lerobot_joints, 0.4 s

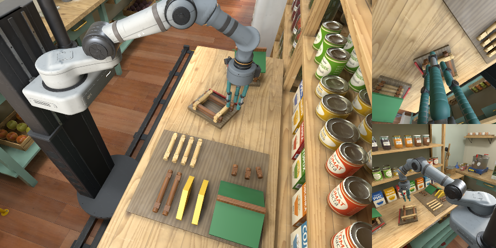R joints -37 20 61 62 -18 67 2, 648 236 117, 0 1 -100, -6 -100 -1, 35. Torso joints 843. Base. Camera 668 -496 814, -20 61 -76, 95 30 -1
{"j1.pos": -36.8, "j2.pos": 20.0, "j3.pos": 61.0, "j4.pos": 61.8, "j5.pos": -17.8, "j6.pos": 66.9, "j7.pos": 1.8, "grip.pos": 27, "t1.pos": 842.6, "forward.pos": 0.0, "left.pos": 0.0, "turn_left.pos": 0.0}

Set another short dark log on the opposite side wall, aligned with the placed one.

{"j1.pos": -35.4, "j2.pos": 27.1, "j3.pos": 61.3, "j4.pos": 61.1, "j5.pos": -18.7, "j6.pos": 67.8, "j7.pos": 9.5, "grip.pos": 27, "t1.pos": 843.5, "forward.pos": 0.0, "left.pos": 0.0, "turn_left.pos": 0.0}
